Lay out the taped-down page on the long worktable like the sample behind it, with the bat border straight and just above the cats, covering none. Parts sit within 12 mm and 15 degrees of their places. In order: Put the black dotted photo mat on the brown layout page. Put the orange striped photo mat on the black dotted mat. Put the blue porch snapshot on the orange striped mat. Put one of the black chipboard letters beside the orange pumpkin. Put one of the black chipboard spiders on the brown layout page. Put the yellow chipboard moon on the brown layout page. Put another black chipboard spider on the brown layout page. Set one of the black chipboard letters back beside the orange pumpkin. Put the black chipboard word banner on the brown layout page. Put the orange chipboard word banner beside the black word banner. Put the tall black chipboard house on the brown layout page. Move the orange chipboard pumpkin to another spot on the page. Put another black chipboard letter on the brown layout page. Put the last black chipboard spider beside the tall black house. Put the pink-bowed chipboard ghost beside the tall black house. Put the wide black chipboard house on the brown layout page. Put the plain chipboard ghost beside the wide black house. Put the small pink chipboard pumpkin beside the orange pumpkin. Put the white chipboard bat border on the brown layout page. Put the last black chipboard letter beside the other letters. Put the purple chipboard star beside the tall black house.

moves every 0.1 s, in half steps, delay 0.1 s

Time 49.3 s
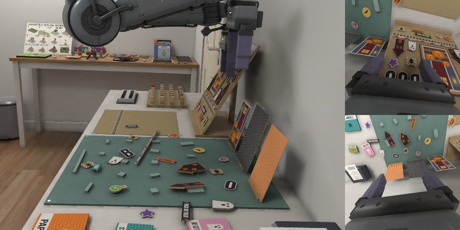C516 R540526455500600500496500600094e462502419 L549547547500600500496500600094e459502540

hold
B500503503
B501512512
B501524523
B501535534
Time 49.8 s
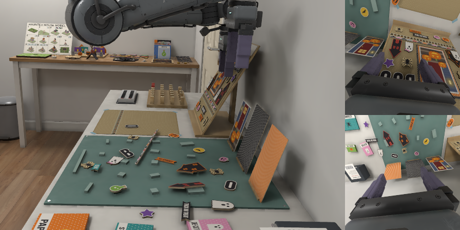C516 R541526463500600500492500600094e464502425 L547547555500600500492500600094e457502546

B501544544
B502552552
B501558558
B501562562
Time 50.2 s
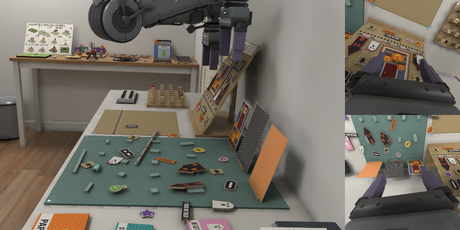C516 R541526495500600500479500598094e469502443 L535547588500600500479500598094e449502563

B501563563
B501562562
B500560559
B501555554
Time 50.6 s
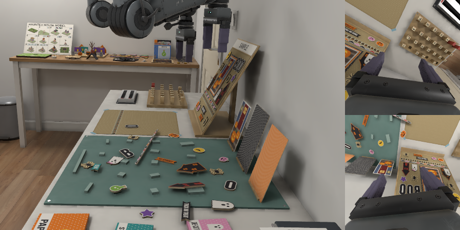C516 R534526542500600500460500592094e474502477 L510547631500600500461500592094e431502590

B501547547
B501538539
B501528529
B501517517
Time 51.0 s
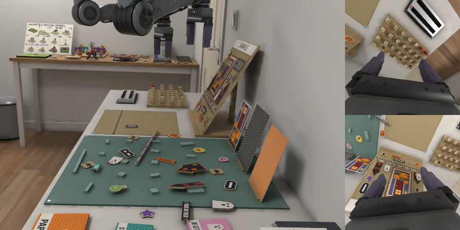C516 R523526574500600500448500586094e473502503 L487547659500600500448500586094e413502608

hold
hold
hold
hold
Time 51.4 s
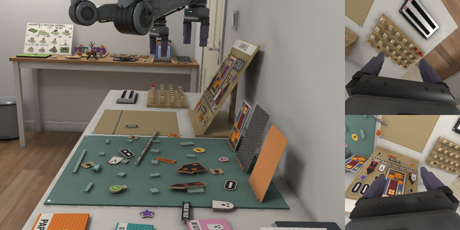C516 R521526577500600500447500585094e472502508 L484547662500600500447500585094e409502611

hold
hold
R500502500 L500502500
R500512500e500512500 L500512500e500512500
R500526500e500528500 L500526500e500528500
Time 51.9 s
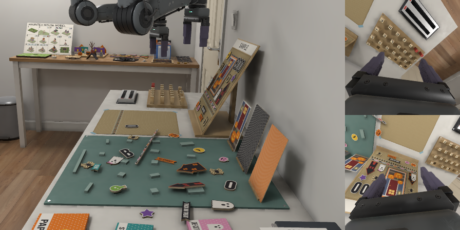C516 R521528577500600500447500585094e472503508 L484549662500600500447500585094e409503611

R500536500e500538500 L498536499e500538500
R500536500e500538500 L500536500e500538500
R500526500e500528500 L500526500e500528500
hold
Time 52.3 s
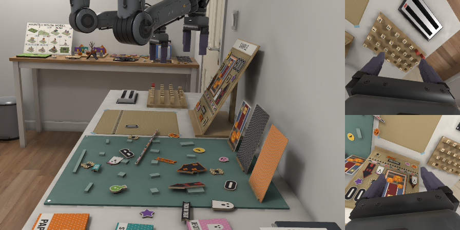C516 R521535577500600500447500585094e472510508 L484556662500600500447500585094e409509611

hold
hold
hold
hold
R499510493503498495461
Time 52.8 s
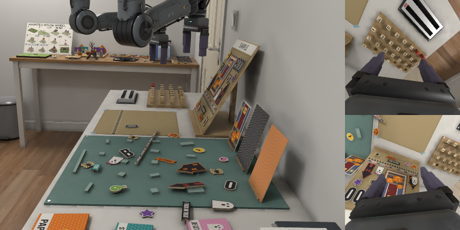C516 R521535577500600500447500585094e472511508 L484556662500600500447500585094e409511611

R498526481505494485500
R497548462509488473500
R499562448513482466500
R502558443512482468500
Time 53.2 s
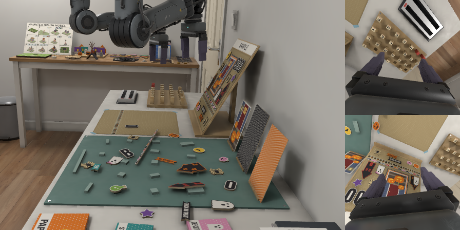C516 R521543572515599506441504581081e471510487 L484556662500600500447500585094e409511611

R506546445509484473500
R508540448507484477500
R512536437505482478500
R523534420503480477500e614402394
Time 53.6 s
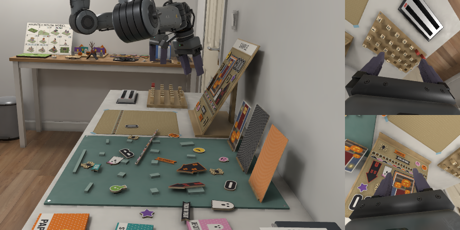C516 R522552561532594514434511574055e481502466 L484556662500600500447500585094e409511611

R534528405499478475500e590398411
R542518398496478478500e554404424
R547508394493476483500e540400430
R555498396488474487500e540392439
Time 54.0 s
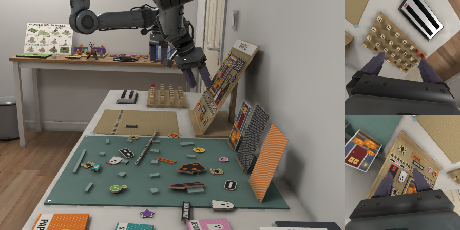C516 R530558538546586520425526561055e502474441 L483556662500600500447500585094e409511611

R558490397486474493500e548384455
R558486399482476500500e550380467
R558484399479474505500
R557482401478472512500
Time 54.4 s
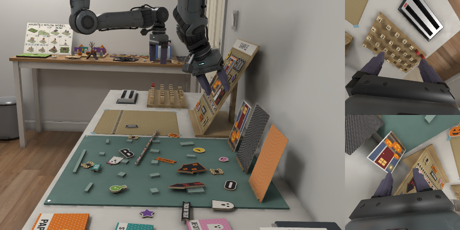C516 R541557518546586520417534544055e510455435 L484556662500600500447500585094e409511611

R555482400478472518500
R552484396475472523500
R548488396473470527500
R542492403475472532500
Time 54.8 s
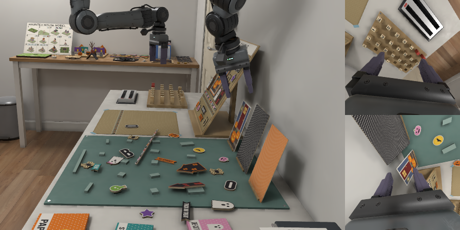C516 R553553495531594513406529518055e518432434 L484556662500600500447500585094e409511611

R532494420480476530500
R516498445487484522500
R505504471493492514500
R503504490496496507500
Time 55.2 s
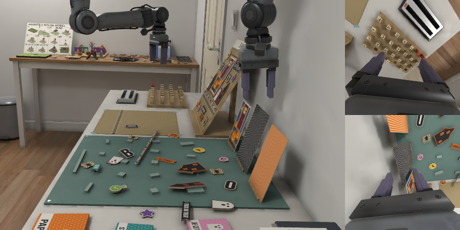C516 R561551477510600502400510498055e519430435 L484556662500600500447500585094e409511611

hold
hold
hold
hold
R500518500
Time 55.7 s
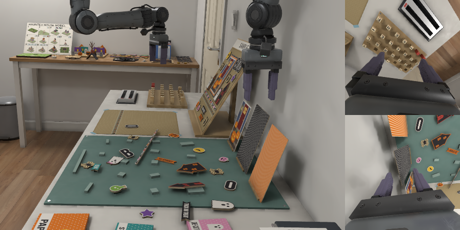C516 R561551476506600500400506496055e519432435 L484556662500600500447500585094e409511611

R499534502499500497500
R499540502
R500536500500500500485
R500526500
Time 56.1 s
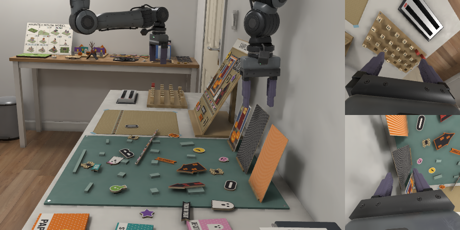C516 R561557476507600500400507496055e518438435 L484556662500600500447500585094e409511611

R500514500500500500460
R496506500500500500460
R489502499499500502466
R483500498500500504500
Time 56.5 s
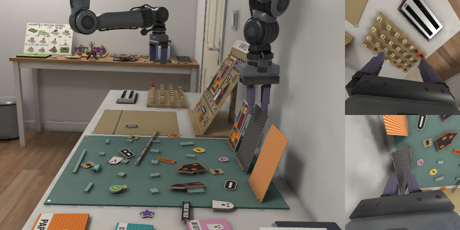C516 R560561476507600500400507496019e517442435 L484556662500600500447500585094e409511611

R480500499499500506500
R483500498499500506500
R487502500500500504500
R491502500
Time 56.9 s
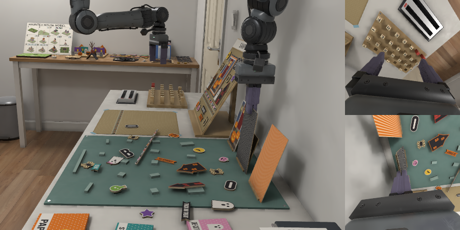C516 R556561476501600500400501496001e517442435 L484556662500600500447500585094e409511611

R494502499501500498500
hold
R500502500
R500492500
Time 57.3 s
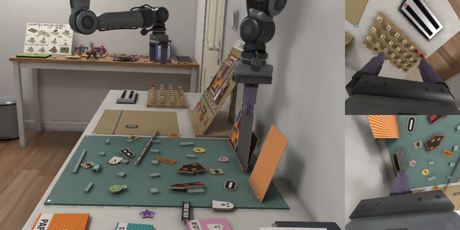C516 R554561476500600500400500496000e517441435 L484556662500600500447500585094e409511611

R500478500
R502462501
R502456501
R500472500
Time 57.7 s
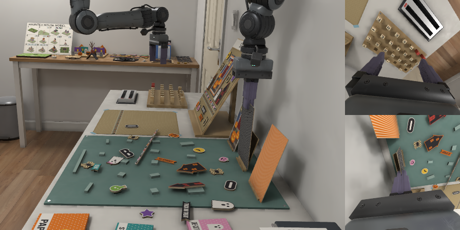C516 R554556476500600500400500496000e518436435 L484556662500600500447500585094e409511611

R500490500
hold
hold
hold
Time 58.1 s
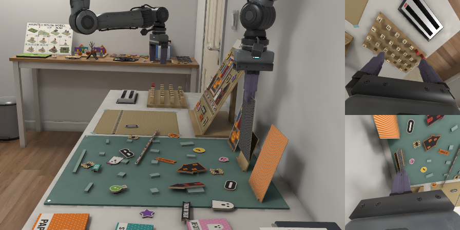C516 R554552476501600500400501496000e519432435 L484556662500600500447500585094e409511611

hold
R489500504499500502500
R475498510500500504500
R453496521501500507500
R436494533499500511500
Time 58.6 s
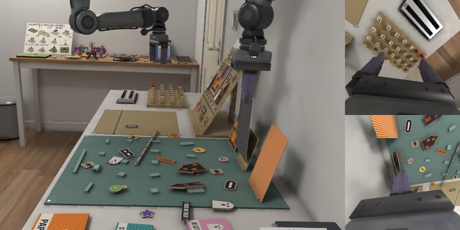C516 R551552477499600500400499496000e519431434 L484556662500600500447500585094e409511611

R426496545498500513500
R423496555498500513500
R424496562500500513500
R427496569500500513500
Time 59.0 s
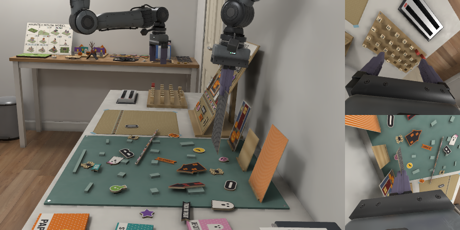C516 R536551486490600499401490496000e518435435 L484556662500600500447500585094e409511611

R430498572500500513500
R433500576500500513500
R434502577498500513500e509582540
R437504580498500513500e523568552
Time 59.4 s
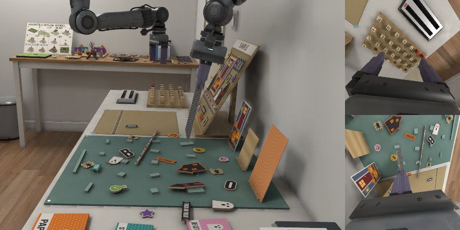C516 R520551502480598499402480496000e517453438 L484556662500600500447500585094e409511611

R441504582500500513500e531558563
R441506582500500513500e535552569
R442508585500500513500e537546577
R444510588500500513500e538540584
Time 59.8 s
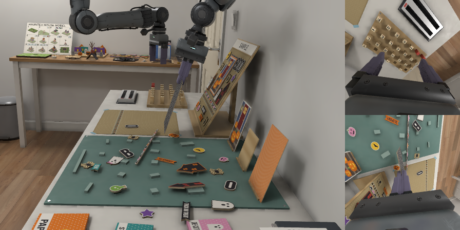C516 R506552520471596499404471496000e523466452 L484556662500600500447500585094e409511611

R446512589500500513500e539532591
R448514590500500513500e536524597
R452516590500500513500e535518600
R454520591500500513500e530512605
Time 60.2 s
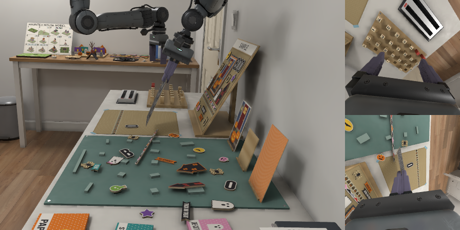C516 R494554540462592498408462496000e532474472 L484556662500600500447500585094e409511611

R455524594500500513500e526506609
R459528594500500513500e518502612
R468532589499500511500e501512601
R476532580500500509500e485522582
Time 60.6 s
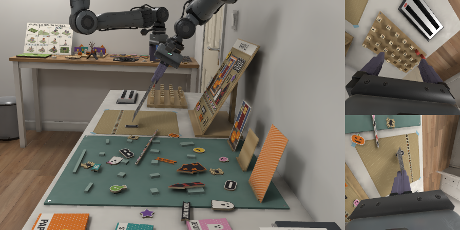C516 R484560561452588497412452496000e537476497 L484556662500600500447500585094e409511611

R482526558501500507500
R490518533502502505500
R497514514501502503500
R500512504
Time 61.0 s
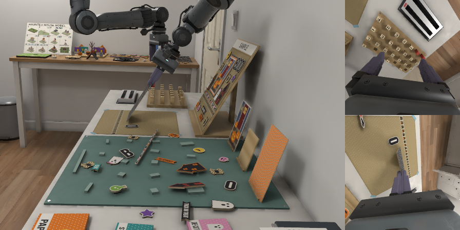C516 R480566575447585498415447496000e534480511 L484556662500600500447500585094e409511611

R500506500
R501502498
hold
hold
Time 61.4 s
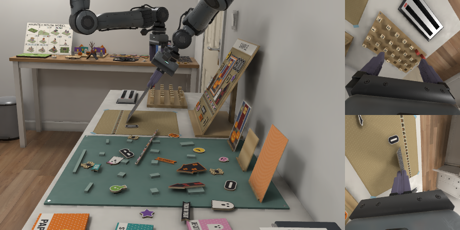C516 R480568575447585498415447497000e534480511 L484556662500600500447500585094e409511611

R500502500
R502504501
R506508501
R515514501
R529526501 L500500500
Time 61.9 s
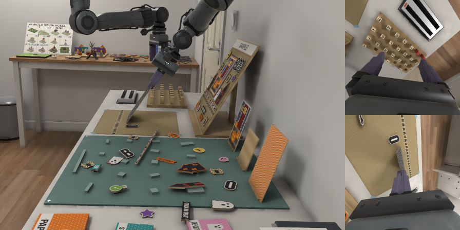C516 R481568575447585498415447497000e534480512 L484556662500600500447500585094e409511611

R544540502
R548550502500500496509
R548558502500500496509
R545564500501500494509
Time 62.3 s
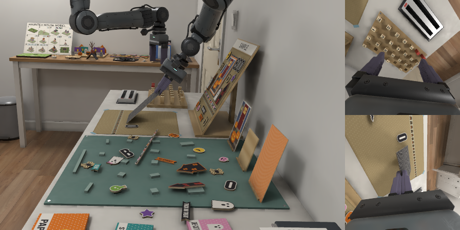C516 R489575575445583498417445496004e533481514 L484556662500600500447500585094e409511611

R538566501501500494509
R529564501500500496509
R520558501499500497509
R512542499501500498509
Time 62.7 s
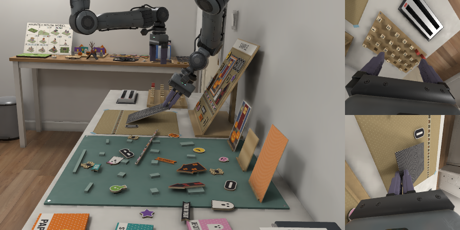C516 R497589576446584498416446496010e529484521 L484556662500600500447500585094e409511611

R507524499501500498525
R504512500
hold
hold
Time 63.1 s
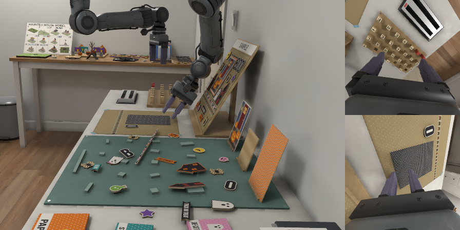C516 R499595576447585498415447496036e526485525 L484556662500600500447500585094e409511611

hold
hold
hold
R500490500
R500480500
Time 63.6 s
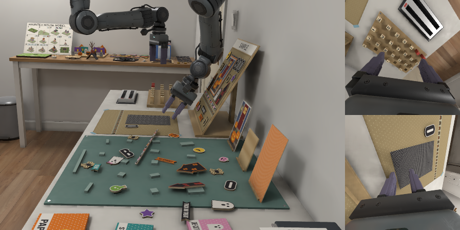C516 R499595576447585498415447496036e526485525 L484556662500600500447500585094e409511611

R502472501
R500468500500500500519
R504476488
R508486471499500497500e519486467
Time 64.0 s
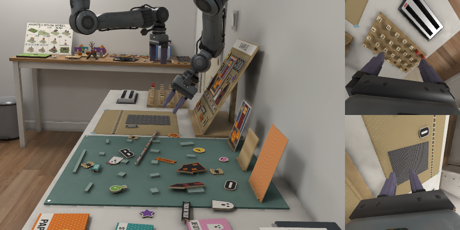C516 R499589575447585498415447496036e529484521 L484556662500600500447500585094e409511611

R518484446501500494500
R528478422503500490500
R534474405502500487500
R537470400502500487500
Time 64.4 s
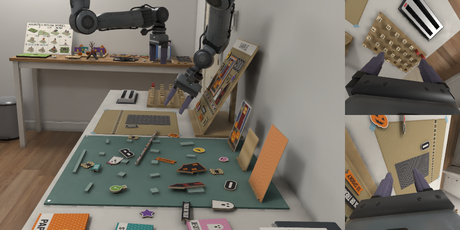C516 R505584559454589499411454496055e536478501 L484556662500600500447500585094e409511611

R537468400502500487500
R538466398502500487500
R540466399502500487500e507446403
R540466399502500487500e499442408
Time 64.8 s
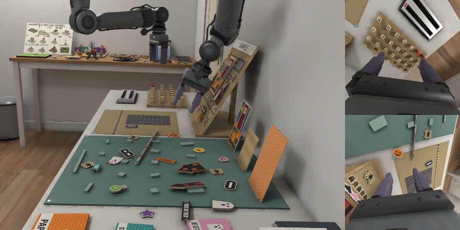C516 R513577539462593500408462495055e538471482 L484556662500600500447500585094e409511611

R541466402499500488500
R541466400499500488500
R541466400502500487500
R541466400502500487500
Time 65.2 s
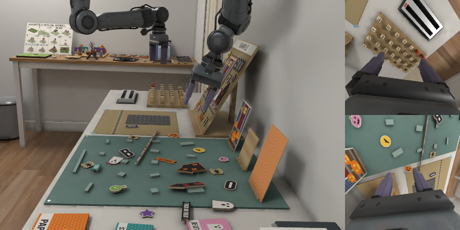C516 R522569517471596501404472495055e536458462 L484556662500600500447500585094e409511611

R543468401500500487500
R545468402500502487500
R546468400500500487500
R549470399500500487500
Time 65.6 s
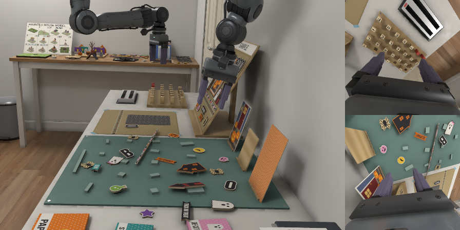C516 R532562494481598502402482496055e528444445 L484556662500600500447500585094e409511611

R548472401500500487500
R548474401499500488500
R550478400499500488500
R552480401500500487500
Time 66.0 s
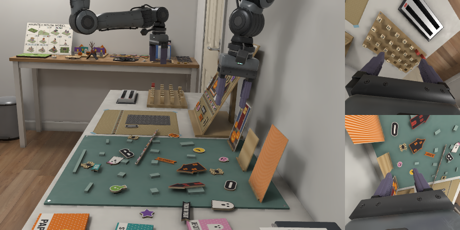C516 R543556472491600501401491495055e518432434 L484556662500600500447500585094e409511611

R553484399498500486500
R554490402498500486500
R553500408500500487500
R548506419499500488500e494502495
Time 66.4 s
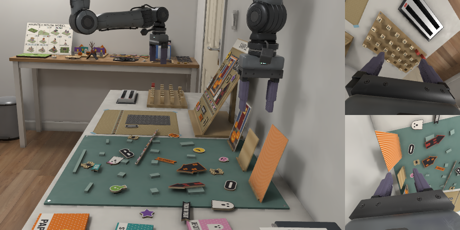C516 R555553449502600501400502495055e512424430 L484556662500600500447500585094e409511611

R535506444499500493500
R523504467500502496500
R510504485
R500502496498500499500
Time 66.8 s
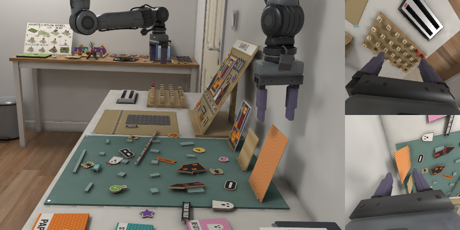C516 R562554438507600501400507496055e511425430 L484556662500600500447500585094e409511611

hold
hold
R499518502
R499536502
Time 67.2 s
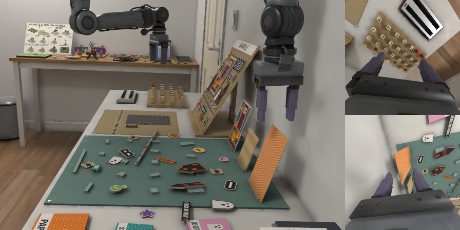C516 R562555438507600500400507496055e512425430 L484556662500600500447500585094e409511611

R499540502
R500534500501500498485
R500524500
R500516500500500500460
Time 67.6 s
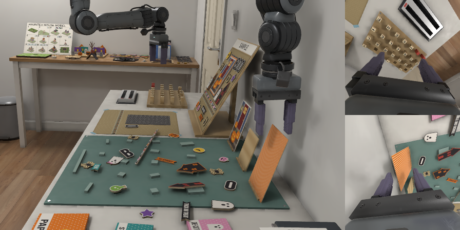C516 R562563438507600500400507496055e515430432 L484556662500600500447500585094e409511611

R496506498499500502460
R491502500500500504460
R487500500500500504463
R482500500500500504500
